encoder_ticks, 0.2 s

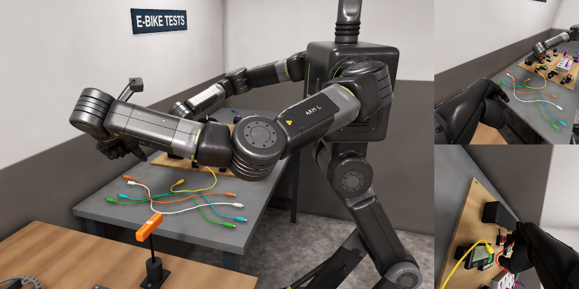R joints 71 35 -91 78 43 -115 82, 466 -352 939, -52 -37 -77, 59 -81 0, 10, tips 15 29 124, 15 65 126, 7 43 74, -10 40 66, -21 39 59. L joints 71 37 -46 53 106 -93 -23, 542 231 1114, -44 -37 -82, -65 76 0, 11, tips 15 -29 125, 15 -66 126, 6 -44 74, -10 -40 66, -21 -39 60. Torso joints 389. Base. Camera 321 979 1421, 4 -94 -35, -100 -3 -2
2860,2446,1009,2938,2535,738,2981,10,15,29,124,15,65,126,7,43,74,-10,40,66,-21,39,59,2859,2464,1527,2656,3252,989,1785,11,15,-29,125,15,-66,126,6,-44,74,-10,-40,66,-21,-39,60,389,0,0,2048

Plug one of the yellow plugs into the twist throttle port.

2853,2375,958,2821,2535,733,2938,10,15,30,124,15,65,126,7,43,73,-10,40,66,-21,39,59,2861,2463,1526,2653,3252,988,1783,11,15,-29,125,15,-66,126,6,-44,74,-10,-40,66,-21,-39,59,389,0,0,2048
